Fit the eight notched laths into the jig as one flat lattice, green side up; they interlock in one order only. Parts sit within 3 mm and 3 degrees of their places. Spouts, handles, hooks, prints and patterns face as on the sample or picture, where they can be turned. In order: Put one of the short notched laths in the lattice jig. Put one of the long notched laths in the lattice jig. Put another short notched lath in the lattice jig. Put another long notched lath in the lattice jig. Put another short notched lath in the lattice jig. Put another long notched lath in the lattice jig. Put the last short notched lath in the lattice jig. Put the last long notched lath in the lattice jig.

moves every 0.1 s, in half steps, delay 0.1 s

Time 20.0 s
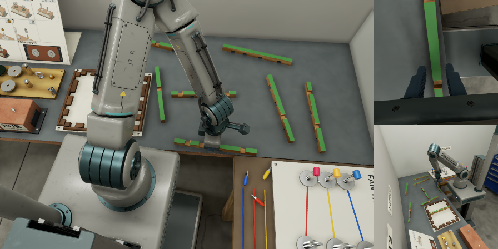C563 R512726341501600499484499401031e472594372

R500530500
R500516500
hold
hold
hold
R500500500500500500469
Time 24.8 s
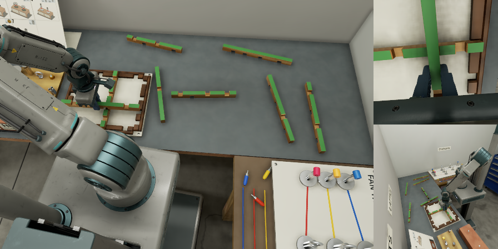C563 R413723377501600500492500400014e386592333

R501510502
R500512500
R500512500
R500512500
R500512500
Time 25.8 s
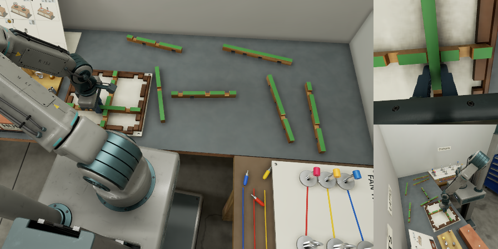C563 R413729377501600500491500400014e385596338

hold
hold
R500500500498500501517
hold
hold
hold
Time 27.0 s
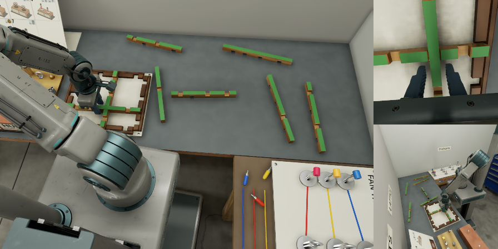C563 R413725377501600499491499400031e386594337

R562442536
R596456554500498500500
R622476564500496500500
R631488558e557508584
R636496549502496499500e560514587
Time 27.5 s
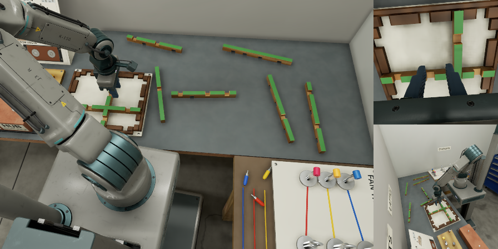C563 R434714388500600499493499400031e395588342

R640500539502496499500e569516586
R643500531502496499500
R645500521500496500500
R643500511500496500500
R641502503500496500500e590518559
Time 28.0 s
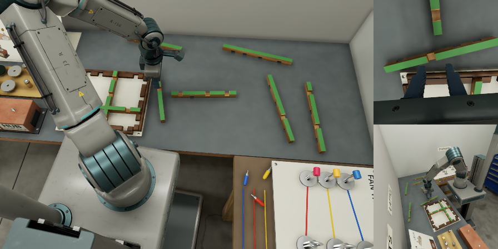C563 R469714396500600499497499400031e414592363

R635506493502496499500e586522551
R621512488
R598518485499498498500
R575522486499498498500
R544522491
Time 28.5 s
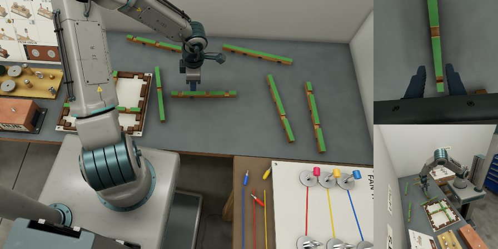C563 R499717394500600499499499400031e436597376

R520520496
R506514499
hold
R500500500
hold
hold
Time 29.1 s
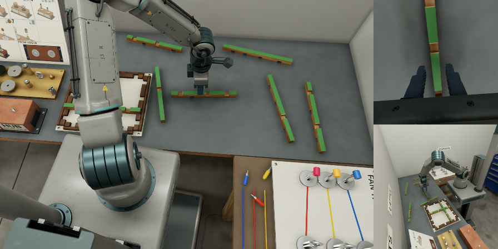C563 R503721393500600499500499400031e442600379

R500512500
R500526500
R500540500
R501542502
R500538500e510526517
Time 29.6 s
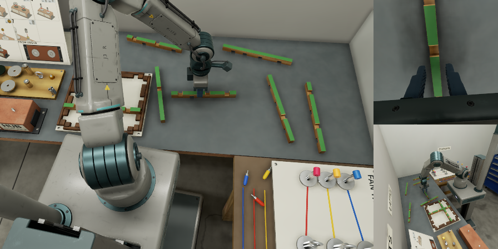C563 R503726393500600499500499400031e444602381

R500530500
R500516500
R500506500
hold
hold
R500500500500500500469
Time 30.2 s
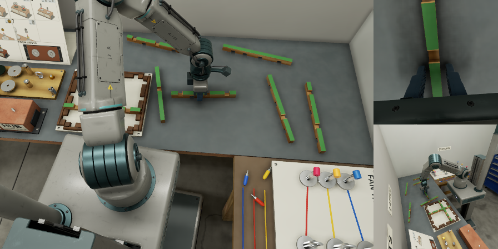C563 R503731393500600499500499400031e446607384

hold
hold
hold
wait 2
R500494500
R500482500
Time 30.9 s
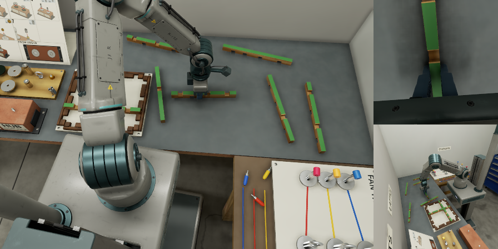C563 R503731393500600499500499400014e446607384

R497462499
R491442500
R464434498500492500500
R425440494500480500500e432446449
R391458491500466500500
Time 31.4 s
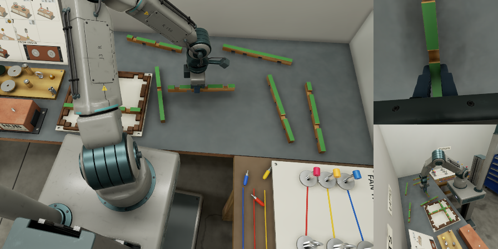C563 R499720393500600500503500400014e441599378

R373476491498454501500
R371490491498448501500
R371496491500446500500e439468442
R370500492500444500500e440474444
R370500492500444500500e444478444
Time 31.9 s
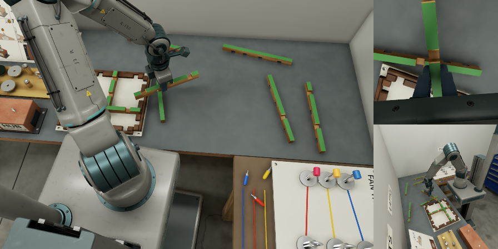C563 R464715391501600500548499412014e420586360

R371500491498444501500e450482446
R371500490499444503500e450484446
R369498490499444503500
R371498491500444500500
R371500491500444500500
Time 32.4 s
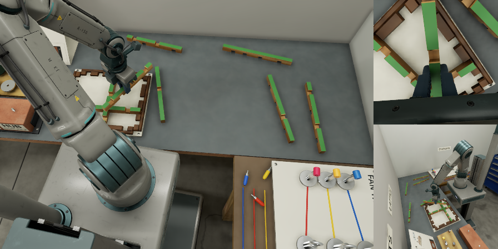C563 R434715389501600499581499442014e409583349

R371502491501446502500
R374502492501448502500e456508460
R382506491500454500500e454514466
R398512493498464501500e458518475
R419518494499476503500e466522487
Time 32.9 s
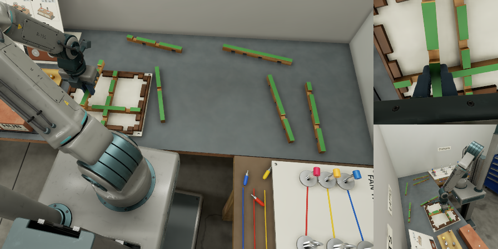C563 R403716386501600499599499483014e398584338

R446520498501488502500e474520496
R468520497500494500500
R487516499
hold
hold
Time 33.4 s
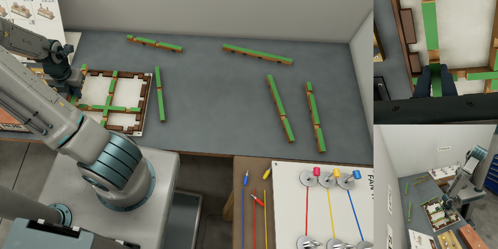C563 R393721386501600499600499492014e391589337

hold
hold
R500500500
R499504498503500501500
R499508498
R501510497
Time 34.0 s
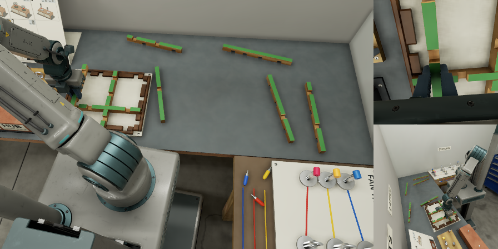C563 R393721386500600500600500491014e391589337

R502512499
R500512500
R500512500500502500500
R500512500
R500512500
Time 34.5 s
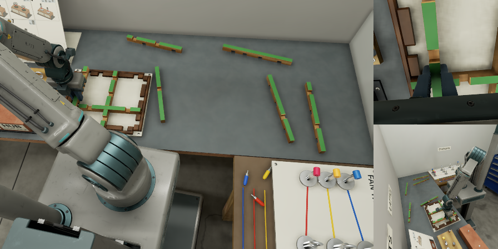C563 R393724386500600500600500491014e391590339

R500512500
R500512500
R500512500
R500512500
R500510500
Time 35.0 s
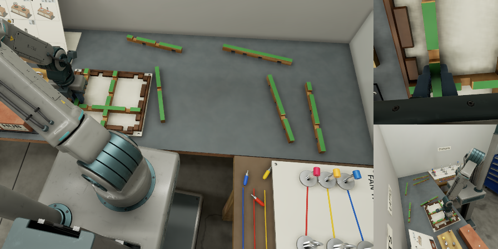C563 R393727386500600500600500491014e390592341

R500506500
hold
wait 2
R500500500500500500517
hold
hold
